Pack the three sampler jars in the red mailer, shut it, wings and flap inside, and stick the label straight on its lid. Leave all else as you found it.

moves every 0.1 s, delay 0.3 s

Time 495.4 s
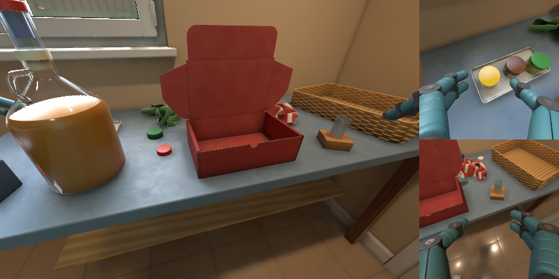C532 R581523305506568573600500492073t500454646i512545647m488545647e613522209 L368549360517574565597500474073t500546645i512455647m488455647e365498248 E512532

L502519508
L502512505499499500500
L501506502
L500502501500500500500
hold
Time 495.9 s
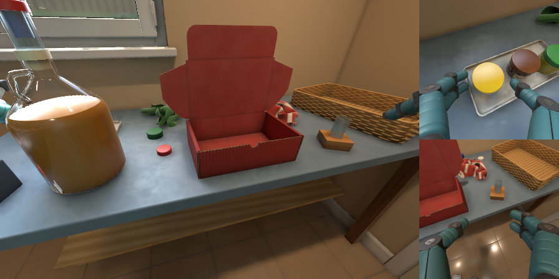C532 R581523305506568573600500492073t500454646i512545647m488545647e613522209 L370562365518574565596500474073t500546645i512455647m488455647e372506254 E512532

Lt500496500i500504500m500504500
Lt500488500i500512500m500512500
Lt500488500m500507500
Lt500488500i500512500m500499500
Lt500499500i500501500m500501500
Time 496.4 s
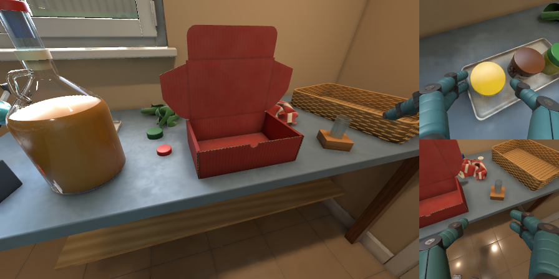C532 R581523305506568573600500492073t500454646i512545647m488545647e613522209 L370563365517574565597500474073t500545645i512456647m488456647e373507255 E512532

Lt500494499i500505499m500508499
Lt500488497i500510498m500515498
Lt500484496i500513497m500516497
Li500513497
Lt500484496i500516497m500511498
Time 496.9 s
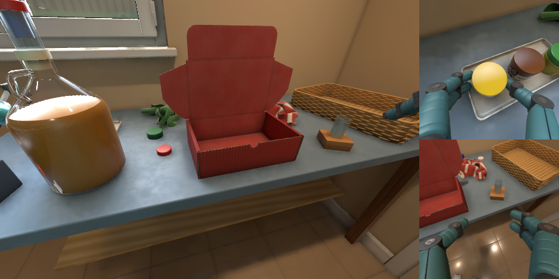C532 R581523305506568573600500492073t500454646i512545647m488545647e613522209 L370563365517574565597500474052t500534645i512466647m488462647e373507255 E512532

hold
hold
L500492500
L501482500
L505471500
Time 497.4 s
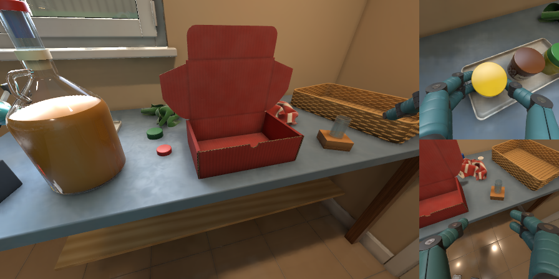C532 R581523305506568573600500492073t500454646i512545647m488545647e613522209 L370563365517574565597500474045t500531645i512468647m488470646e373507255 E512532

L511463500499501500500
L520458500498503500500e488476498
L528456500498504500500
L533455499497504500500
L535454500497503500500
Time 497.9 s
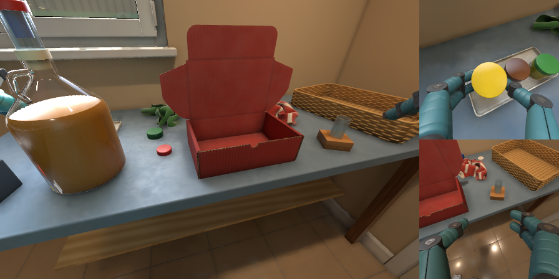C532 R581523305506568573600500492073t500454646i512545647m488545647e613522209 L372552365517575564597500474044t500531645i512469647m488470646e370501254 E512532

L537455500497504500500
L538456499497504500500
L539458498497504500500
L540459497496504500500
L543461496496504500500
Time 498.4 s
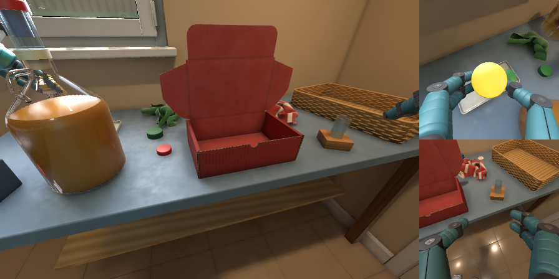C532 R581523305506568573600500492073t500454646i512545647m488545647e613522209 L389529365520578559595499468044t500531645i512469647m488470646e366489256 E512532

L544464494497504500500
L547468492497505500500
L549472490498505499500
L551478487499504499500
L552484485499504499500
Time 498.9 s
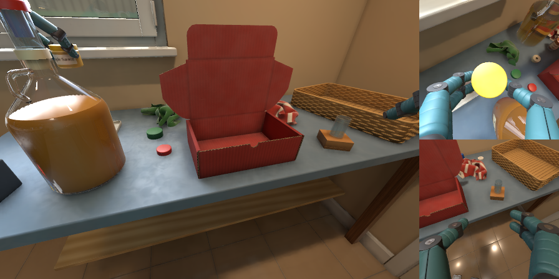C532 R581523305506568573600500492073t500454646i512545647m488545647e613522209 L411508362523582553593498462044t500531645i512469647m488470646e370481265 E512532

L552490484500505499500
L554496482501505499500e514503515
L553502482502504498500
L553507483503504498500
L552513484504503498500
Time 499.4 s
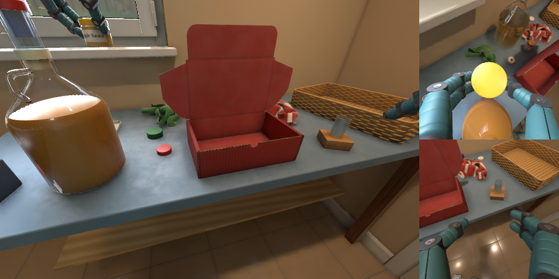C532 R581523305506568573600500492073t500454646i512545647m488545647e613522209 L438497355528583549589497455044t500531645i512469647m488470646e377480275 E512532

L552518484504503498500
L552522486505503498500
L551524489505503498500
L550526491505503498500
L548527494506503498500
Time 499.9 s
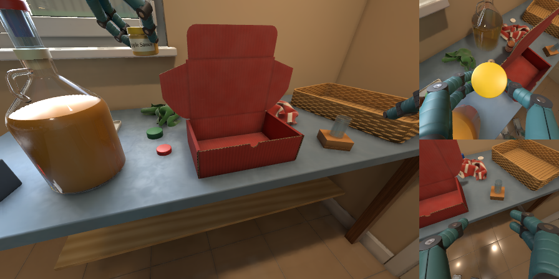C532 R581523305506568573600500492073t500454646i512545647m488545647e613522209 L466502346533579552586498450044t500531645i512469647m488470646e387486283 E512532

L548529497506503498500e532523507
L548530499505502498500e534521506
L548530502504502499500e537520505
L548529506504503499500e539518504
L548527510502504500500e540513505
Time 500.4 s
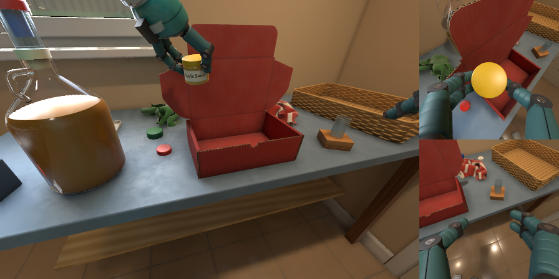C532 R581523305506568573600500492073t500454646i512545647m488545647e613522209 L493516342538572558583500445044t500531645i512469647m488470646e404499288 E512532

L548526512500504500500e543508506
L547522515498504501500e545500507
L545519517496505502500
L538513516495505502500
L527510513495504501500
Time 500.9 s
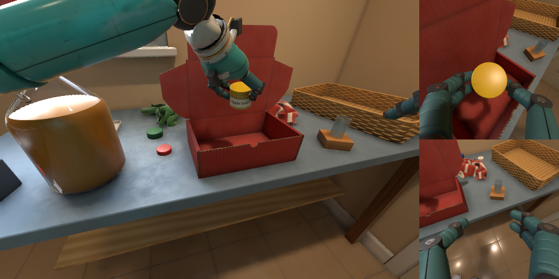C532 R581523305506568573600500492073t500454646i512545647m488545647e613522209 L519532346542569559580502440044t500531645i512469647m488470646e425507291 E512532

R500500500 L514503508
L504500503499501500500
hold
hold
L501508501
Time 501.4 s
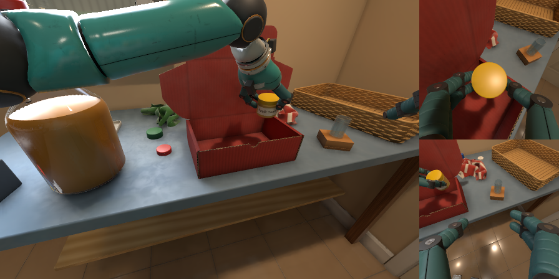C532 R581523305506568573600500492073t500454646i512545647m488545647e613522209 L537539353544574551576500435044t500531645i512469647m488470646e443504293 E512532

L502518503
L502529505
L502533506
L502533504e507508494
L501529502e506506495
